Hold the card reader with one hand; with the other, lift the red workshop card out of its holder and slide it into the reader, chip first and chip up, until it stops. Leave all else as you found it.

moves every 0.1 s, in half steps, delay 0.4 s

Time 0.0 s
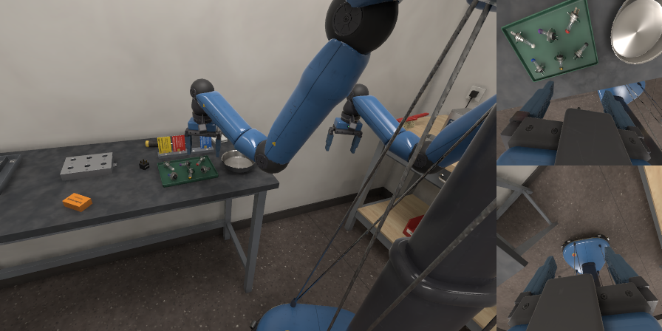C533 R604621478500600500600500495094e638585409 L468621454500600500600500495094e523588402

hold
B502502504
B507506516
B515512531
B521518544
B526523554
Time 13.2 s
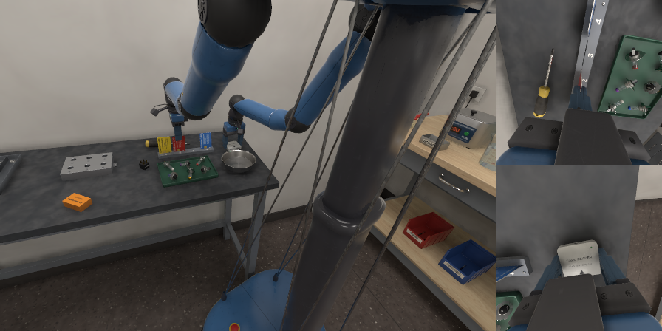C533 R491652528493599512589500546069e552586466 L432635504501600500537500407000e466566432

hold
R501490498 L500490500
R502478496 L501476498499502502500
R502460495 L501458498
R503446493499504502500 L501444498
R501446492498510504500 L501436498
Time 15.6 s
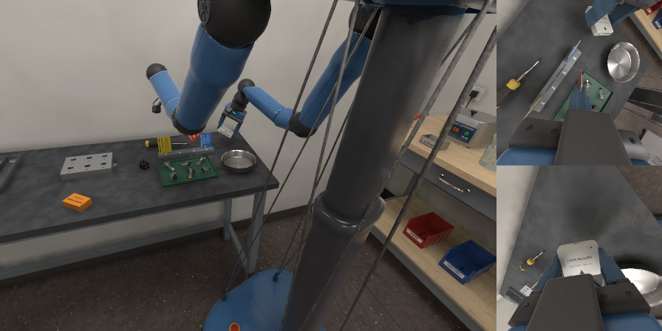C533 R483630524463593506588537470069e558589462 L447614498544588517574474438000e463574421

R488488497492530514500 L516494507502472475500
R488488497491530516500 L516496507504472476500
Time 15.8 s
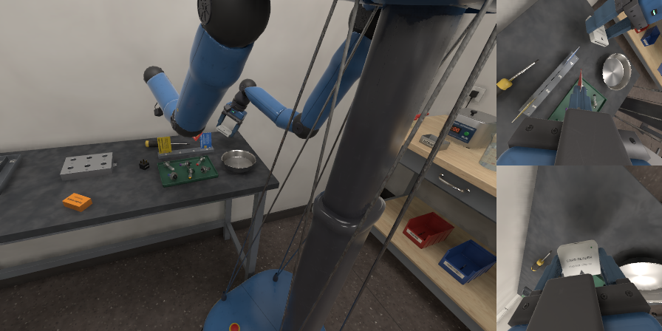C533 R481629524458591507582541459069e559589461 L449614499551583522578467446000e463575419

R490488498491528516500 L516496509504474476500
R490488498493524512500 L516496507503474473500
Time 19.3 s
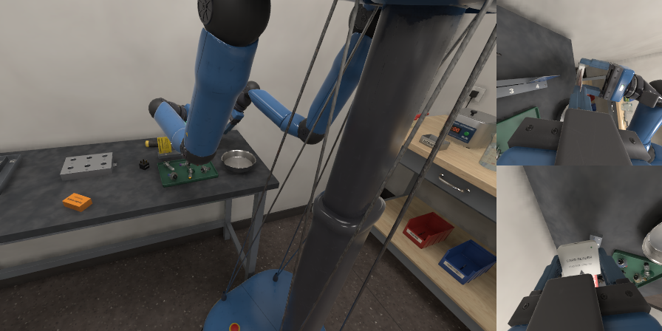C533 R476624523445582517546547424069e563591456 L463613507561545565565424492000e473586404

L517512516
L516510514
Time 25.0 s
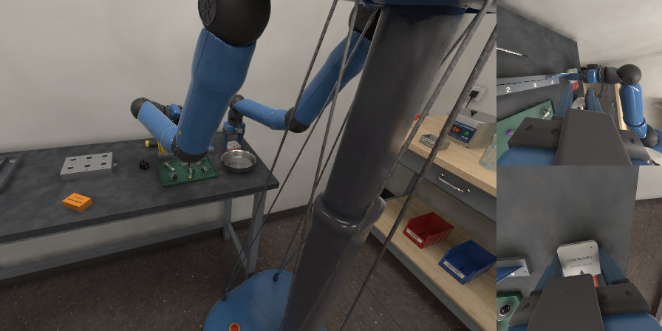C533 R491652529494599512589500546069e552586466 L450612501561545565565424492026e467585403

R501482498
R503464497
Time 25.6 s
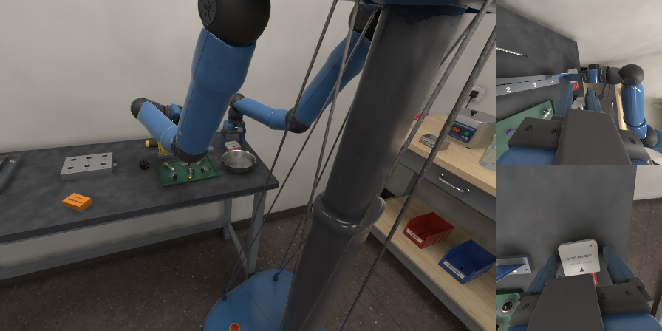C533 R491648528493599512589500546088e552586465 L450612501561545565565424492026e467585403

R502478496
hold
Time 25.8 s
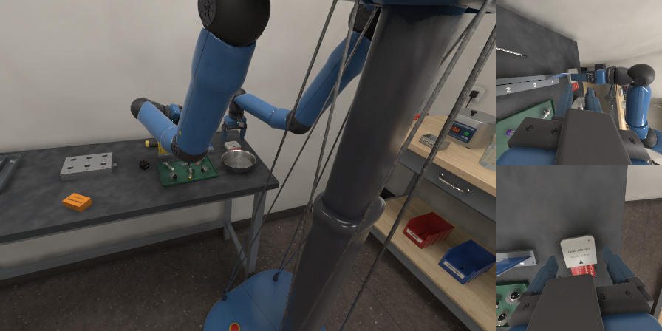C533 R492642527493599512589500546088e553586465 L450612501561545565565424492026e467585403

hold
hold
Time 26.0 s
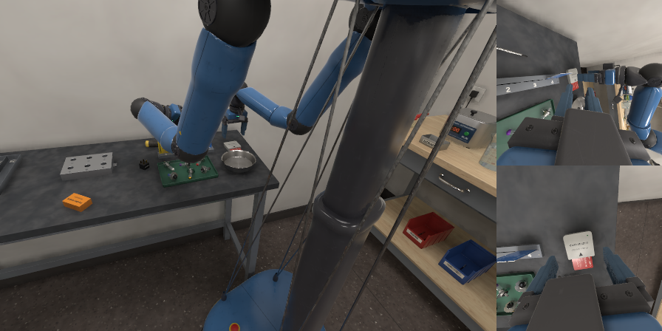C533 R492635526493599512589500546088e553587464 L450612501561545565565424492026e467584403

hold
hold
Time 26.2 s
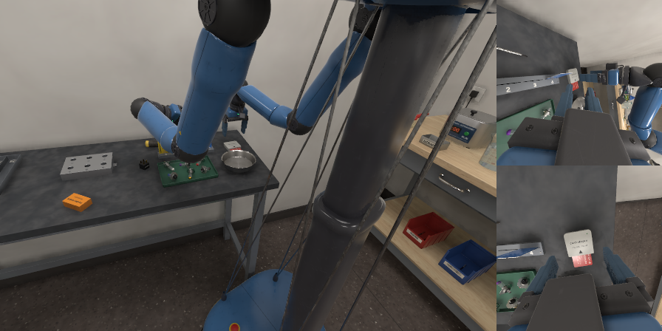C533 R492633526493599512589500546088e553587464 L450612501561545565565424492026e467585403

hold
hold
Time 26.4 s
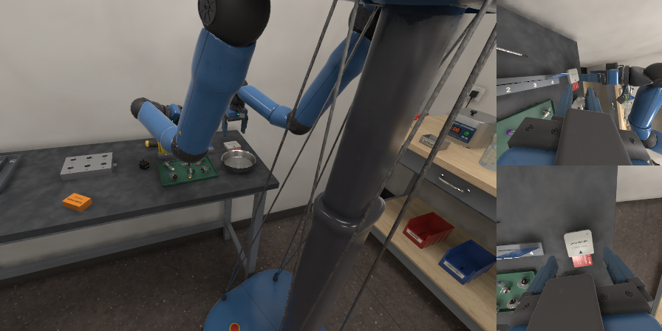C533 R492633526494599512589500546088e553587464 L450612501561545565565424492026e467585403

hold
hold
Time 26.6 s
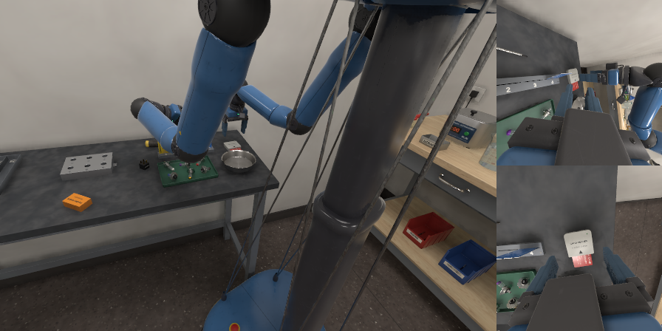C533 R492633526494599512589500546088e553587464 L450612501561545565565424492026e467585403

hold
hold
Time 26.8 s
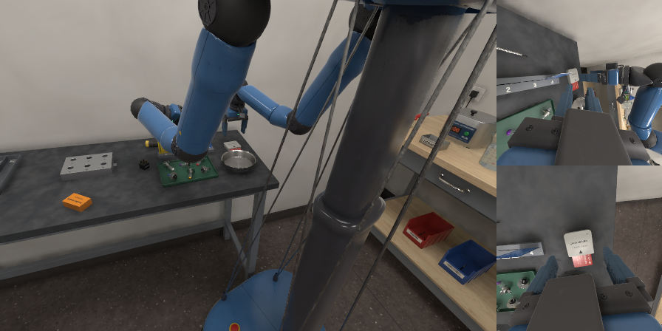C533 R492633526494599512589500546088e553587464 L450612501561545565565424492026e467585403

hold
hold
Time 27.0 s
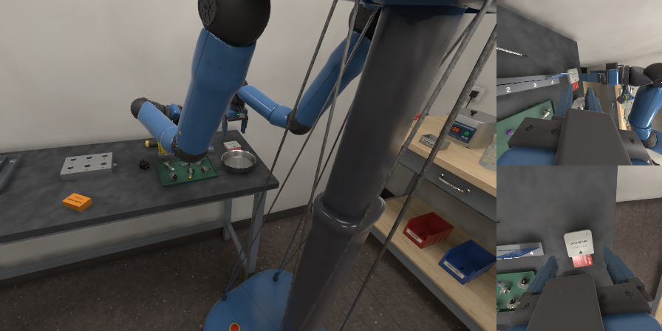C533 R492633526494599512589500546088e553587464 L450612501561545565565424492026e467585403

hold
hold
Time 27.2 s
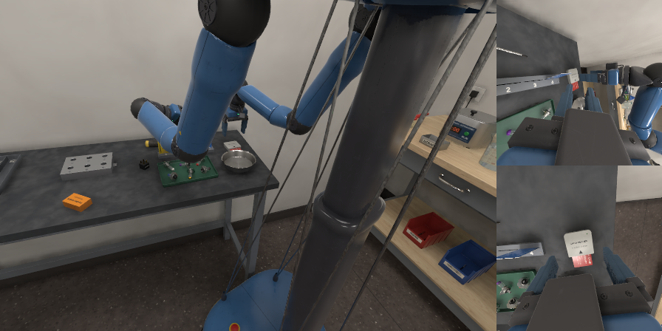C533 R492633526494599512589500546088e553587464 L450612501561545565565424492026e467585403

hold
hold
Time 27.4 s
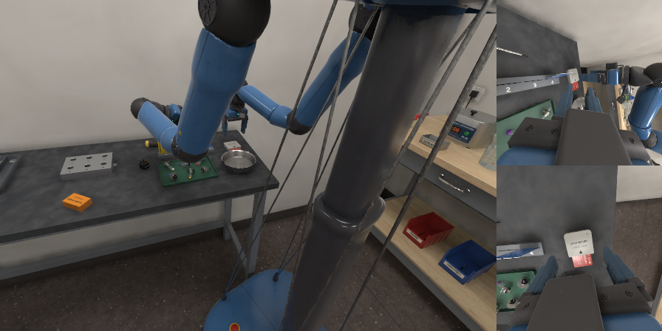C533 R492633526494599512589500546088e553587464 L450612501561545565565424492026e467585403

hold
hold
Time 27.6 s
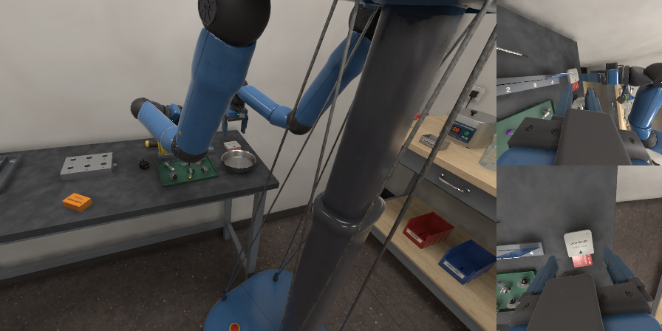C533 R492633526494599512589500546088e553587464 L450612501561545565565424492026e467585403

done
